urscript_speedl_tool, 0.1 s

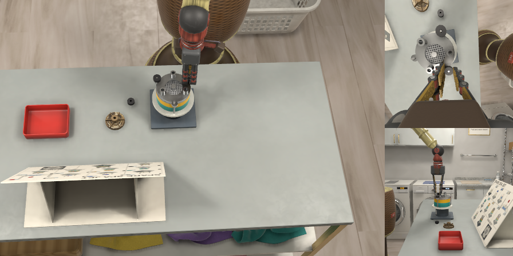R 61 1358 880, 0 100 0, 7 0 100, 23. Base. Camera 1522, 5 89 46, 100 -5 0

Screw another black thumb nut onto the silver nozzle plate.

speedl(in_tool([0.000, 0.000, 0.000, 0.00, 0.00, 0.00]), a=5)
rq_move(187)
set_base([0.000, 0.000, 0.00])
